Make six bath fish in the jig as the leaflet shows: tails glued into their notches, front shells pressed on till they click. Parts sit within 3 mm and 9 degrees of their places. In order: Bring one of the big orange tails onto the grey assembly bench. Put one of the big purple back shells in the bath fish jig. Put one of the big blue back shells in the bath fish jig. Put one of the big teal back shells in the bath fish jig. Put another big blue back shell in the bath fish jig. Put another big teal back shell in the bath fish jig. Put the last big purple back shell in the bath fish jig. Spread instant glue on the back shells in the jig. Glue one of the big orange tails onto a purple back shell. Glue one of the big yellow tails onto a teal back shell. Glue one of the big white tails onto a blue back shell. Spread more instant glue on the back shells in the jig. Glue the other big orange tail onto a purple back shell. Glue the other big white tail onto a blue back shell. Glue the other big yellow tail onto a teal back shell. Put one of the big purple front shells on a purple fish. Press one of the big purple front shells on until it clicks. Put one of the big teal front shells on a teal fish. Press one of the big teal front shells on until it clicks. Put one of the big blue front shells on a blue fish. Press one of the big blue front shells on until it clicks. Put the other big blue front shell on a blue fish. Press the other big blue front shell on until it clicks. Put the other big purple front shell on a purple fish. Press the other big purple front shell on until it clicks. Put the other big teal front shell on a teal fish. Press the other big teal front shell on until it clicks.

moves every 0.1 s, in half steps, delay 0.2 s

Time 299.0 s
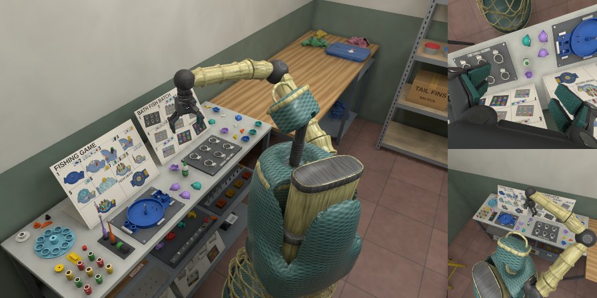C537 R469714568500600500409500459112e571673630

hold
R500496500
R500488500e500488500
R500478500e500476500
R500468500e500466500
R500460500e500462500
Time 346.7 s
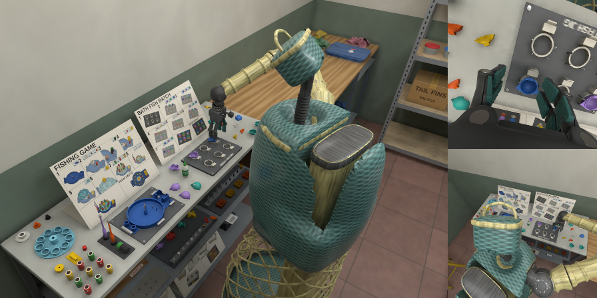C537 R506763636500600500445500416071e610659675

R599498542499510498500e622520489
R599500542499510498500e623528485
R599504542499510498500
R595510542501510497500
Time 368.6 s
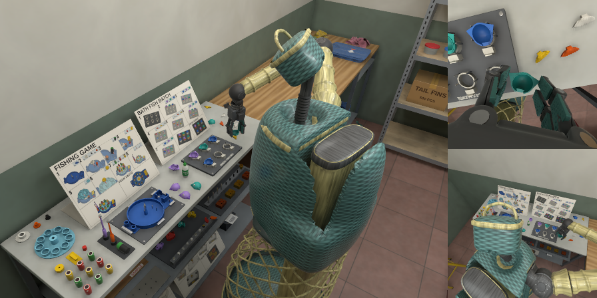C537 R527760632501600500587499549057e629660675

R478516469499468503500
R485512479499482503500
R493504490500492500500
hold
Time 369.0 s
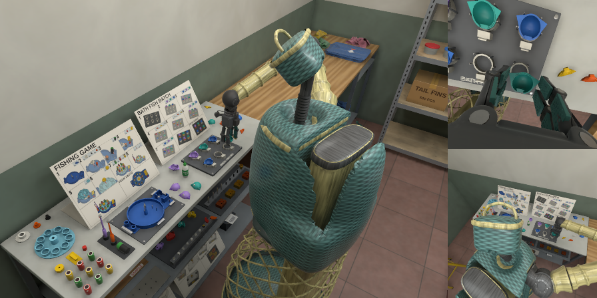C537 R519763621500600500557500582057e616660676

R500500500500500500500
hold
R500502500
R498516501
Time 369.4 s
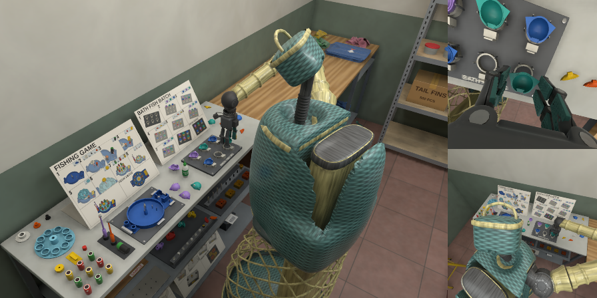C537 R518764619500600500554500584057e613660676

R497530503
R497532503
R498526501e493516504
R499518498e497516505
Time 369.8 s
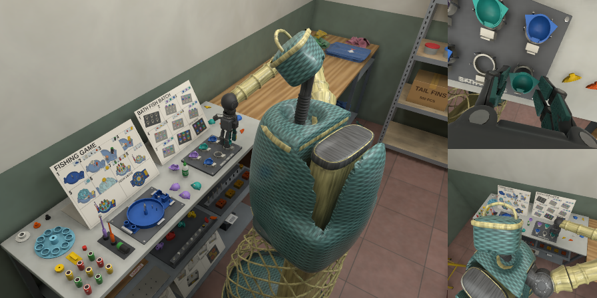C537 R517767620500600500554500584057e612661676

R499512498500502500511
hold
hold
hold
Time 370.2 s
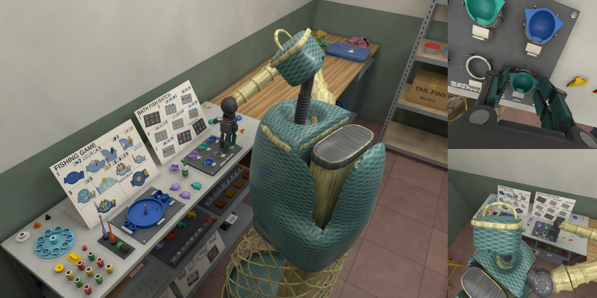C537 R517772620500600500554500584057e611664677

hold
R500500500
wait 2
R500488500
R497474499
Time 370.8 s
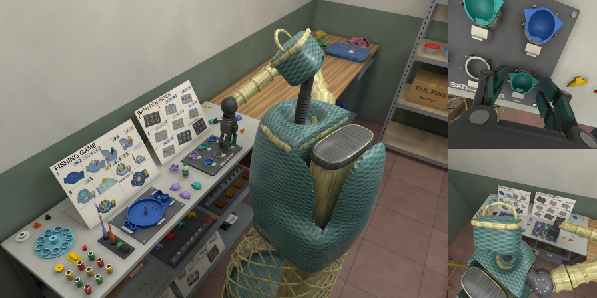C537 R517772620500600500555500584068e611664677

R492458494500498500500
R481448487500496500485e494474494
R456444472500492500500e459472490
R430450457500486500500e422466485
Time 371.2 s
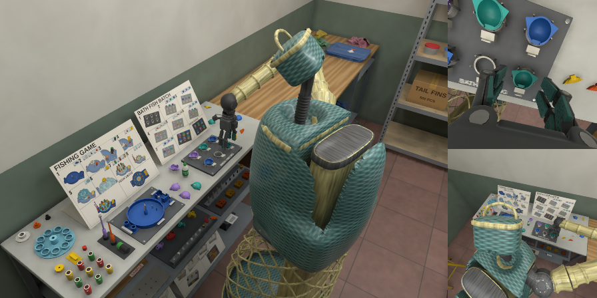C537 R517767620500600500554500584068e611661676

R412468446500484500500e393476481
R404486440500484500500e382490478
R404498440500484500500e381498474
R406500439500482500500e386502471
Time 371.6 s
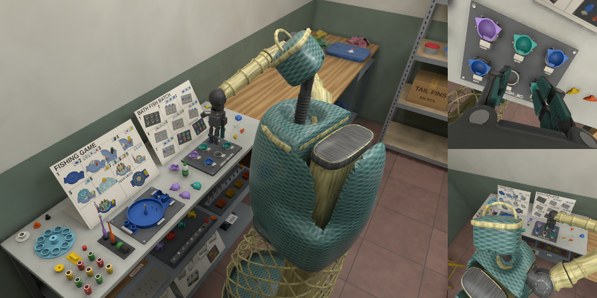C537 R503756611500600500546500589053e596655673

R403498438498482501500e391506467
R404500440499482503500e393508460
R404502440501482502500e399508458
R404504440501482502500e400514454
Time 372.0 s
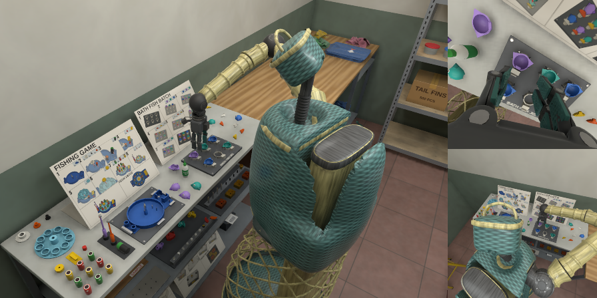C537 R481756598501600500534500594053e570655666

R406510441499484503500e406522454
R412520446499484503500e415526455
R430532457501486502500e429530461
R453542471501490502500e450532474
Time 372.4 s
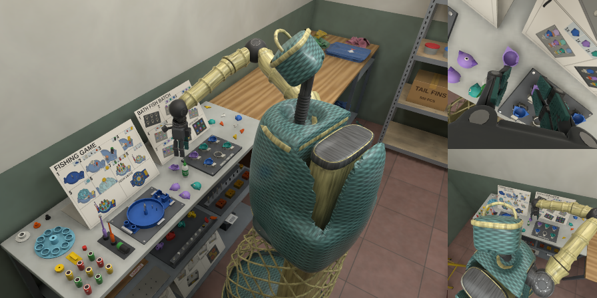C537 R458757583501600500520500598053e547657656

R474536485e471526486
R487526493499498503500
R496512499
hold
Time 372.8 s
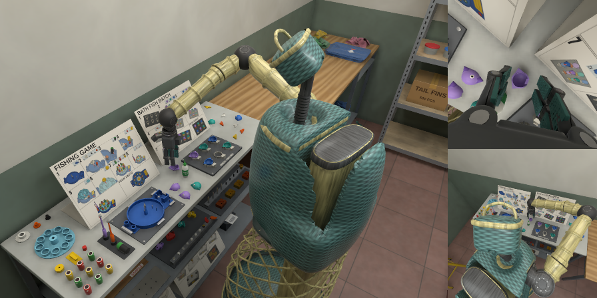C537 R448765577501600500514500599053e535664649

R500500500
hold
R500504500
R500518500
R499532498502502499500
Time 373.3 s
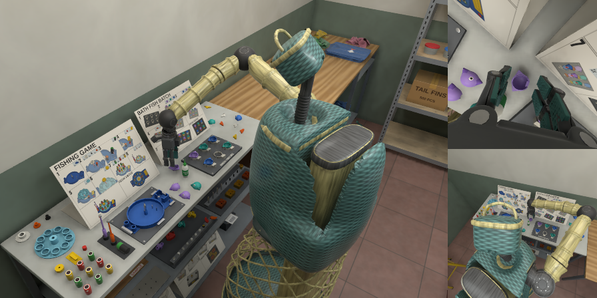C537 R448766577500600500513500599053e534665649

R499536498
R500530500e494520500
R501520502e499520504
R500514500e499512503
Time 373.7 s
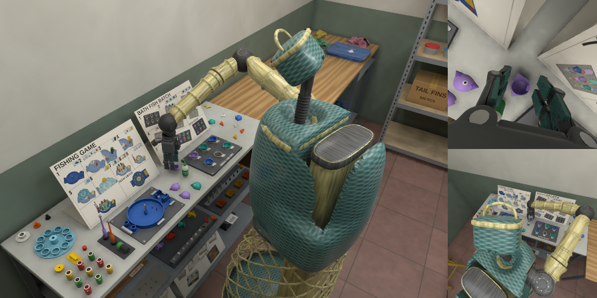C537 R448771576501600500514500599053e532667648

Re498506501
hold
hold
R501500502500500500486
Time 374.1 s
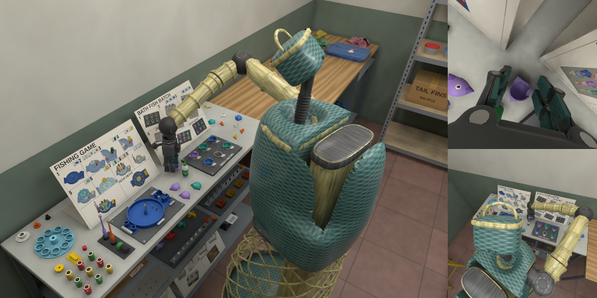C537 R448775576500600500514500599053e532670649

hold
hold
hold
hold
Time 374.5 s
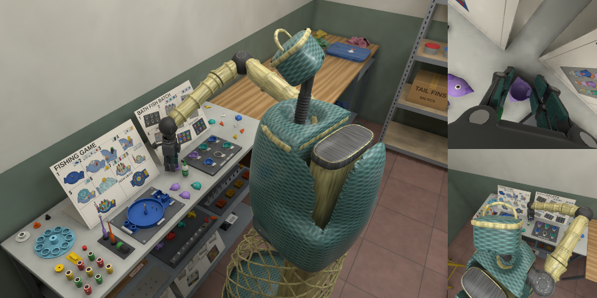C537 R448775577500600500514500599041e532670649

R502500499500500500496
hold
hold
hold
R506496505
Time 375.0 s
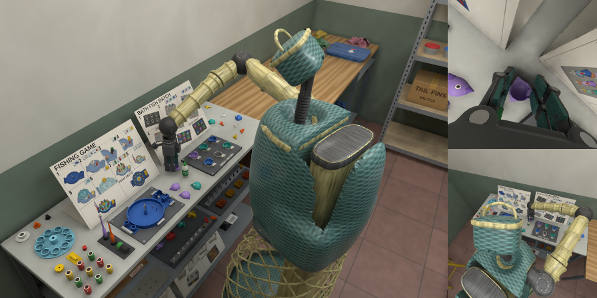C537 R448775577500600500514500599041e532670649

R513492508
R521494512
R521498514
R519502513
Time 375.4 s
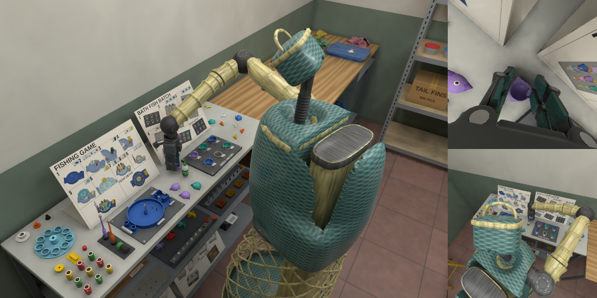C537 R450774578500600500514500599041e533669650

R516504512500500500512
R510502505
hold
hold
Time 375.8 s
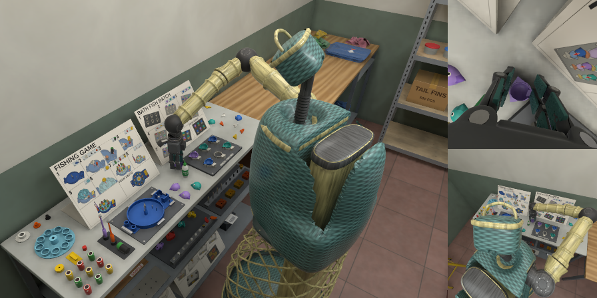C537 R454775581500600500514500599046e537668652

hold
R500500500
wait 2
R500488500
R500474500e507490502
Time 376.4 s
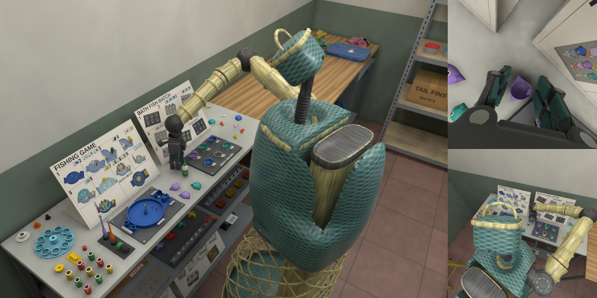C537 R454775581500600500514500599054e537668653

R501458497500508500500e511482503
R507450496500518500517e513470500
R511448495500538500500e514460498
R514452491500558500500e513458496
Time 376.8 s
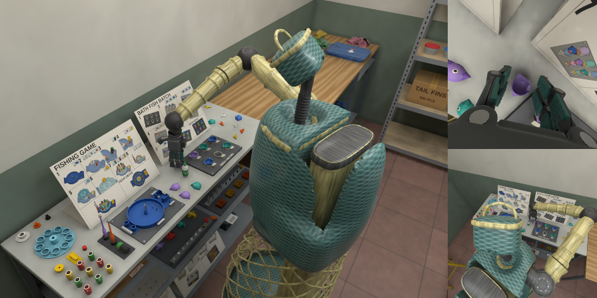C537 R454770581500600500517500599054e539665653

R515464489499566498500e511462495
R514476491499566498500e505466490
R513488494500566500500e506472492
R510492497500566500500e504476492
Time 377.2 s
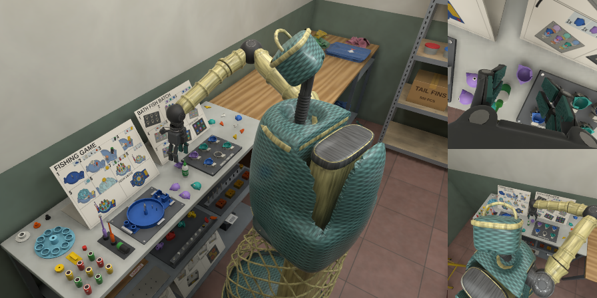C537 R457759579500600500553500585071e542656652

R506500500500566500500e502480493
R503508501500568500500
R499516504499566498500e496490493
R494520508500564500500e494494494
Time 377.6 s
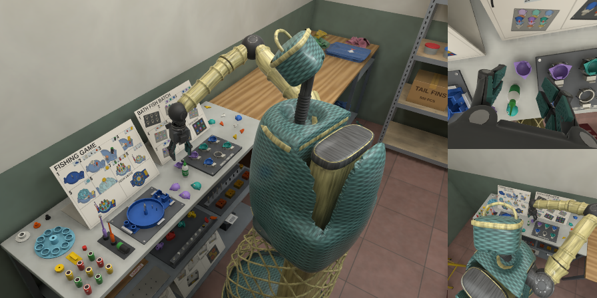C537 R459758578500600500588500548071e543651650

R493526511500554500500e489500493
R494526508500542500500e490504495
R495522504500530500500e492504496
R497516503500518500500e492504496
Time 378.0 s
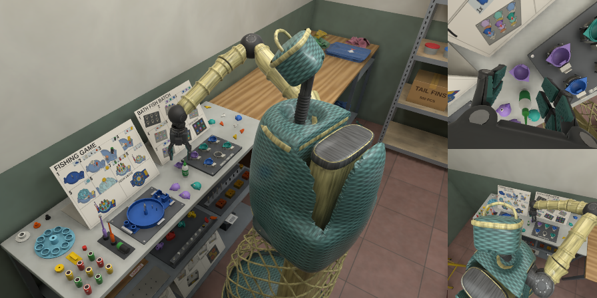C537 R459762580500600500600500502071e541649648

R499508503e497502499
Re500502500
hold
hold
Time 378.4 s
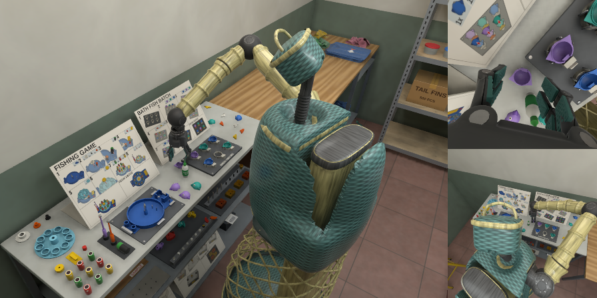C537 R458766581500600500599500486071e539650648

R500516500
R501532502
R501536502
R500530500e490520501
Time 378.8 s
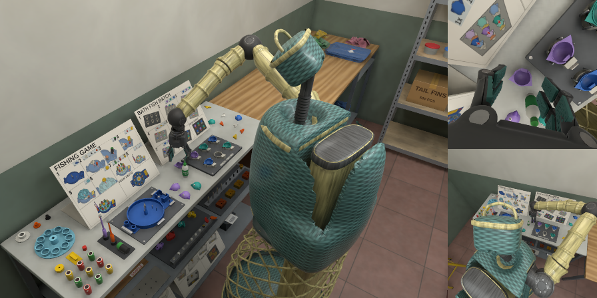C537 R458766581500600500599500486071e539651648

R499522498e492516500
R500514500e496508499
Re498504501
hold
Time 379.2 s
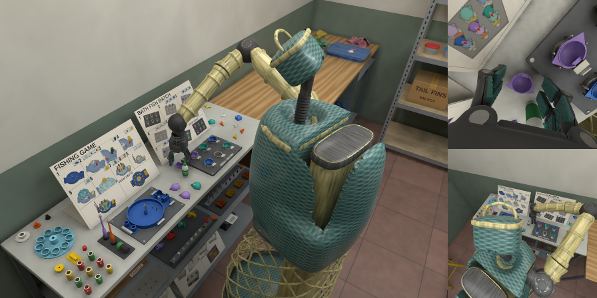C537 R458774581500600500599500486071e537655648

hold
R499502498500500500482
hold
hold
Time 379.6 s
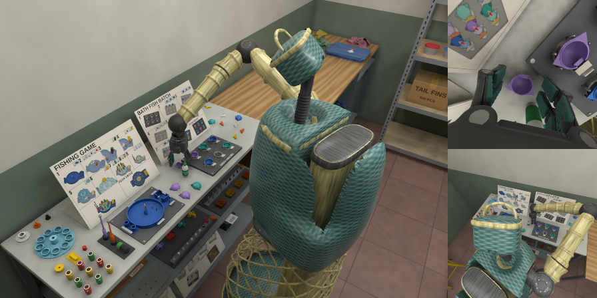C537 R458775581500600500599500486071e537655648

hold
R500498500500500500492
hold
hold
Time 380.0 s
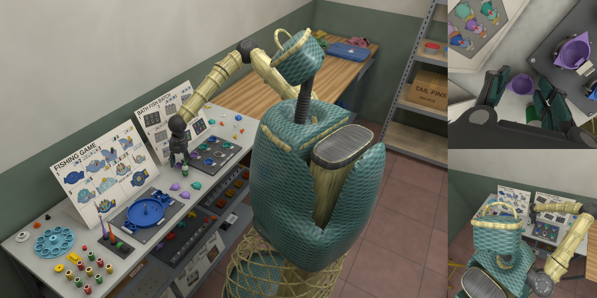C537 R458775581500600500599500486057e537655648

R502500499500500500504
hold
R500500500
hold
